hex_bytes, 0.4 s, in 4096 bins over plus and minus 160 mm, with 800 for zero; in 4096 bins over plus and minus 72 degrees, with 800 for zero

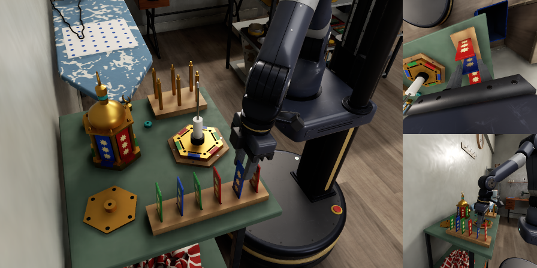R 98 574 503, -11 99 -5, 34 -1 -94, 37. Base. Camera 683, 0 68 73, 100 0 0

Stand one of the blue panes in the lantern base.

7EA8017A0800800800C11800800800
